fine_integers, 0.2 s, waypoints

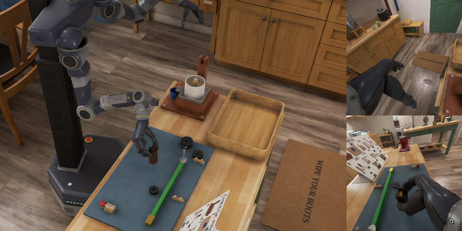R 456 -420 114, 61 -35 -71, -51 -86 -1, 31, tips 15 22 124, 24 68 125, 7 69 125, -10 40 57, -22 40 53. L 524 348 292, 18 -27 -95, -82 -57 1, 96, tips 15 12 123, 21 -106 124, 4 -106 125, -13 -107 122, -28 -104 102. Base. Camera 695 -1633 1450, -9 73 -68, 99 15 3
45624,-42046,11350,26396,-7220,10912,3145,1472,2236,12419,2443,6848,12543,657,6914,12541,-962,4048,5749,-2153,4048,5275,52371,34827,29174,26110,-13696,4271,9600,1504,1196,12309,2111,-10564,12424,398,-10617,12530,-1255,-10691,12154,-2814,-10436,10222,0,0,0

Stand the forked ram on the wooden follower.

45644,-42055,12169,26380,-7224,10911,1667,1618,4167,11937,2289,5798,12267,616,5933,12235,-970,4078,5678,-2153,4148,5075,52351,34834,29179,26115,-13701,4268,9600,1502,1196,12309,2112,-10563,12425,398,-10616,12531,-1257,-10692,12153,-2815,-10436,10223,-1,-3,-1
